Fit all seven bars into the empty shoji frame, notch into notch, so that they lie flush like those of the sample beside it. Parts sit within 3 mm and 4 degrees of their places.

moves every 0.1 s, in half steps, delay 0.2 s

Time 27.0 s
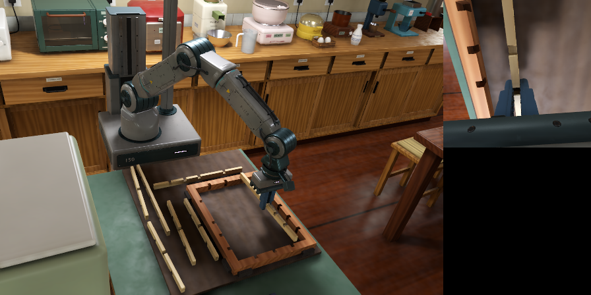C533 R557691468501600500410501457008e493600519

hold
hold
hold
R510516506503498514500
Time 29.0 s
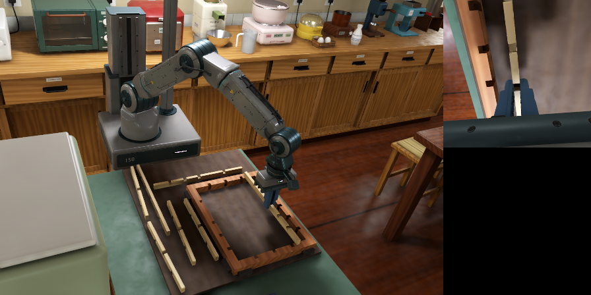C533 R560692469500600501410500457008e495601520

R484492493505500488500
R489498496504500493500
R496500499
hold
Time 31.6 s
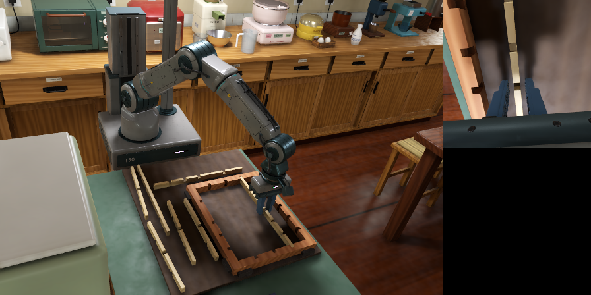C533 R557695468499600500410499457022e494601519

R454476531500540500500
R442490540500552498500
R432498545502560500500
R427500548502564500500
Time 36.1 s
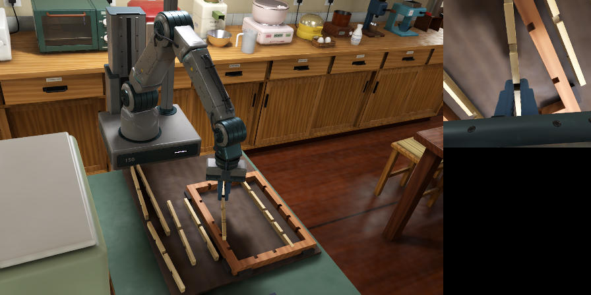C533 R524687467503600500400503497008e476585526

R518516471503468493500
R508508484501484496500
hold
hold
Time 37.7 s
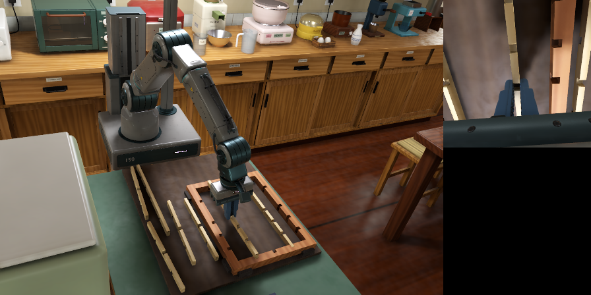C533 R530693455509599504410510457008e477593514

R500516502
R500514500
R500512500
R500506500
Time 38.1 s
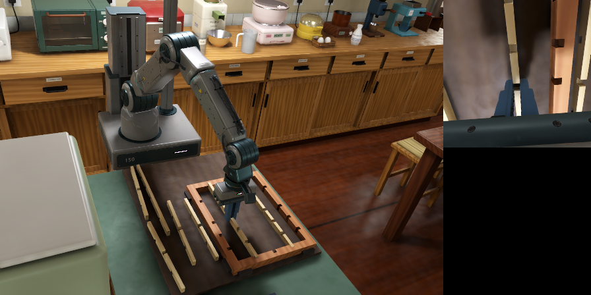C533 R531695455500600500410500456008e482595516

R500506500
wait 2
R500502500500500500510
R500496500
R500476500
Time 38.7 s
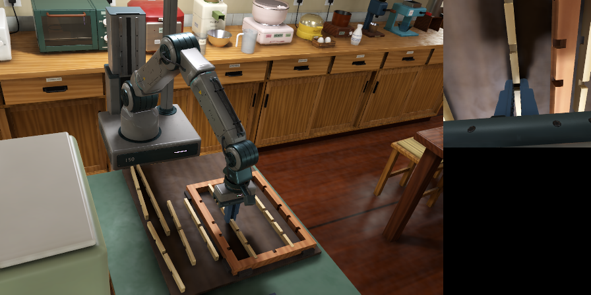C533 R531696455500600500410500457008e482595515

R496452499
R480450492
R457464481
R425486468
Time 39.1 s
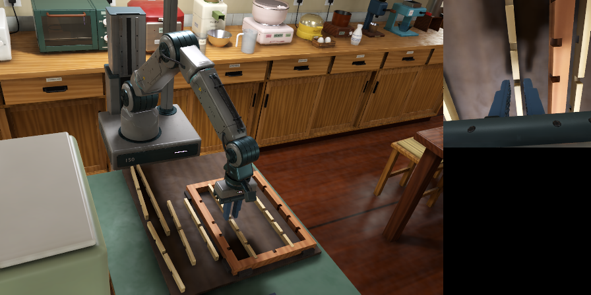C533 R531693455499600500410500457018e481594517

R404504461
R414514465
R441514475
R473508490500500500500
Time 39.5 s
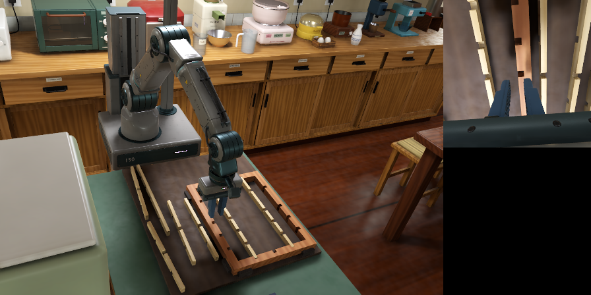C533 R517688449500600500410500457018e474591516

R491502496
hold
R500500500
R500502500
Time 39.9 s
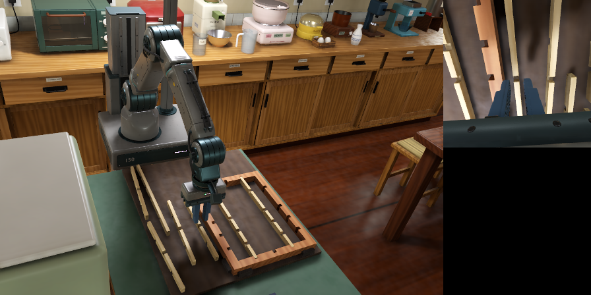C533 R509690446500600500410500457018e470590514

R500514500
R502528500
R502532500
R500528500
R498524500
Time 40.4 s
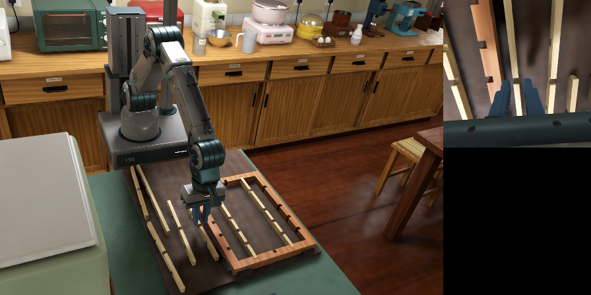C533 R509693446500600500410500457018e471591513

R500518500500500500482
R500508500
R500502500
hold
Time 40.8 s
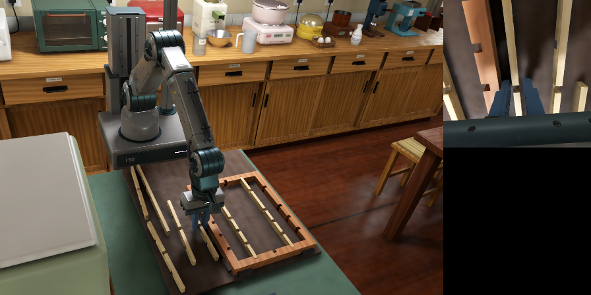C533 R509698446500600500410500457018e472593512

hold
hold
R500496500
R500472500
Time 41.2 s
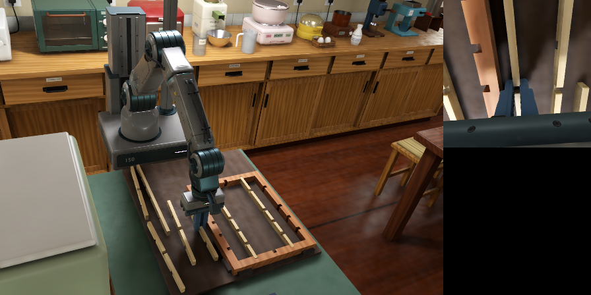C533 R509698446500600500410500457008e472593512

R502448500500498500500
R511442502500488500500
R521456503500476500500
R537476501500460500500
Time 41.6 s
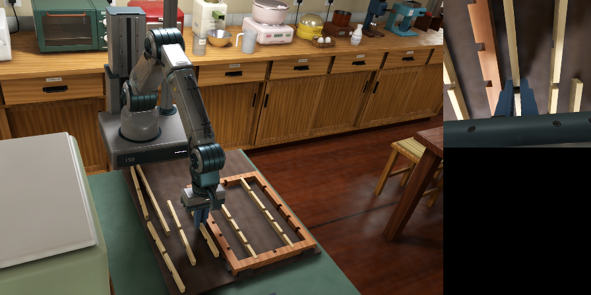C533 R509693446500600500410500456008e471591513

R548492503502446500500
R554502504502438500500
R556502503500436500500
R559500505500436500500
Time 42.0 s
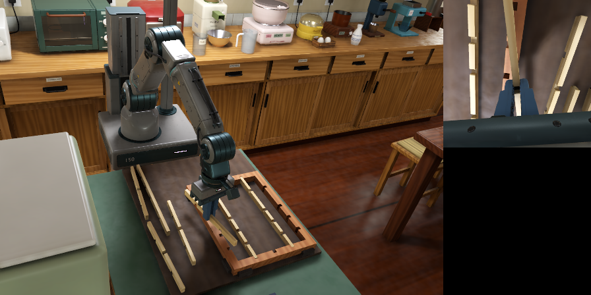C533 R516687446500600501425500434008e472592513

R559500505498436500500
R559500505496436501500
R559500505494436501500
R560500502494434499500
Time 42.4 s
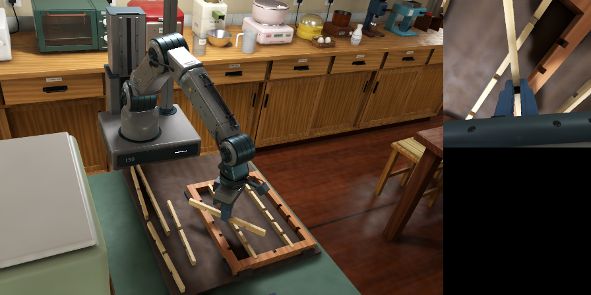C533 R528687447500600500463500407008e475596510

R558500503494436499500
R554506502492440500500
R552512502491444498500
R542514503493456497500
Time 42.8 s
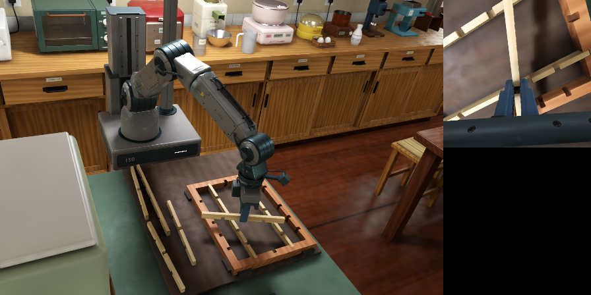C533 R540687448500600496509496401008e480600508

R529512499495470497500
R515508501495484497500
R504504499498494499500
hold
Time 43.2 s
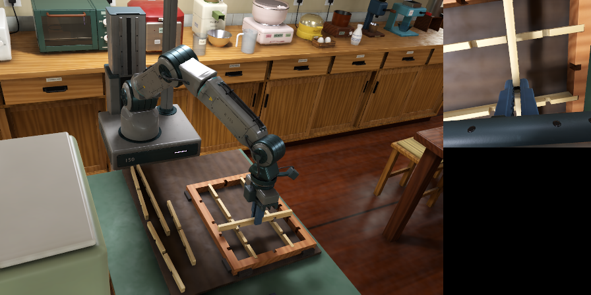C533 R549689448504600492541491409008e482603507

hold
R500512500
R498520500
R500518500
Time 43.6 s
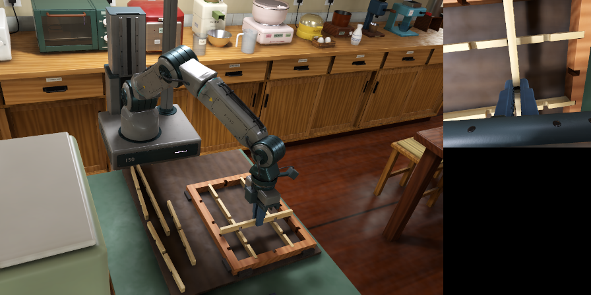C533 R550690448504599491543490410008e482603507

R501506504
R499506506
R498508509504500499500
R497512505511500504500
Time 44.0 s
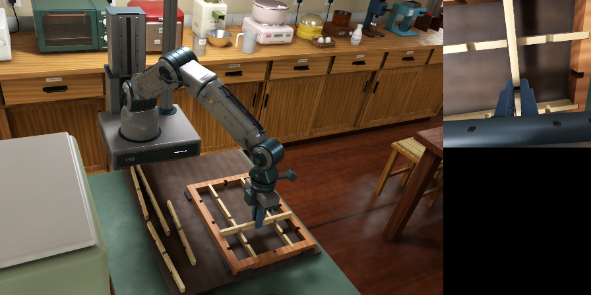C533 R550692448505599491543489410008e483604507

R500514498518500508500
R501516498516500508500
R501516498
R500514498500500500500
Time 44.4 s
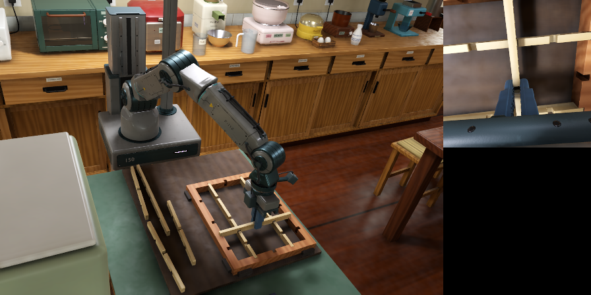C533 R549694449502600497543497410008e484607504

R500514498
hold
hold
R500504500500500500515
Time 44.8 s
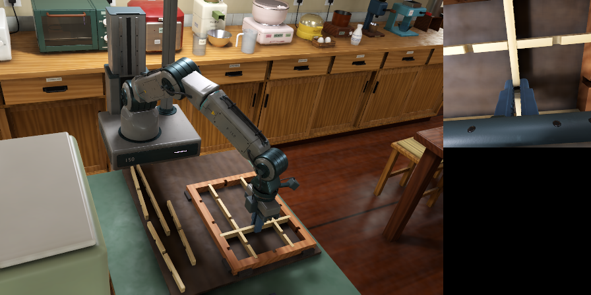C533 R550697449501600500543500410008e485610503

R500496500
R500474500
R496452499500502500500
R482450492500512500500
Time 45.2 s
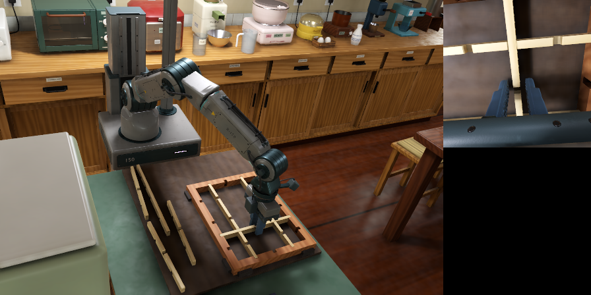C533 R549697449500600501543500410023e485610503

R465462484500524500500
R445478474500538500500
R429492467500550500500
R415498461500558500500
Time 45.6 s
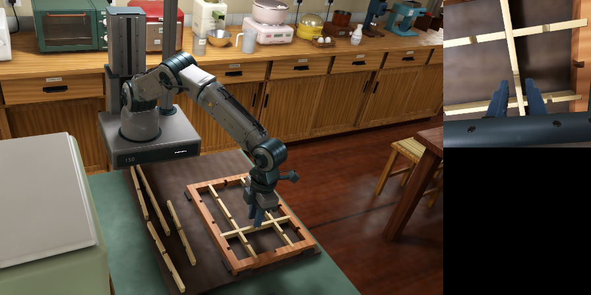C533 R546688447500600500535500406023e482606504

R410500459500562498500
R410500458500562498500
R410500458500562500500
R410500458500562502500
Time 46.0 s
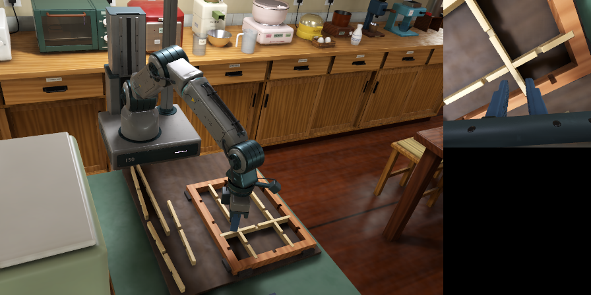C533 R532687440500600500502500400023e475602504

R410500459500564500500
R410500459500562500500
R410500459500562500500
R417504460500558500500
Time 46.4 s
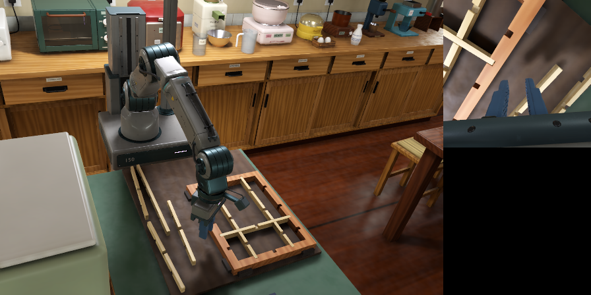C533 R511687430501600500453500412023e469600503

R424510465500552500500
R440514471502542500500
R458514479502530501500
R479508489500516502500
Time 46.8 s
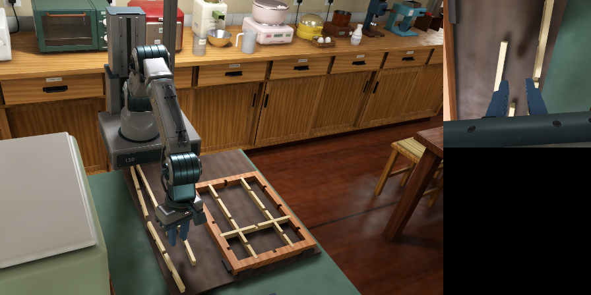C533 R495687423501600500423500436023e463601501

R491504498
hold
hold
R500512500
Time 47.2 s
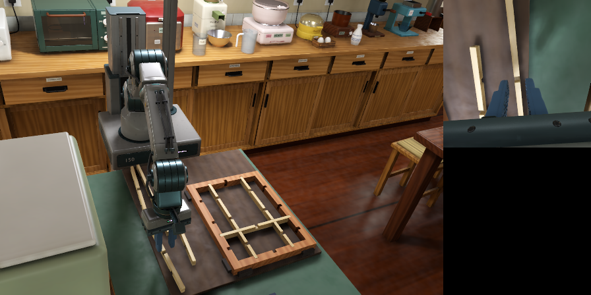C533 R488690419500600501413500451023e462603499

R502526500
R502534500
R500530500
R500522500
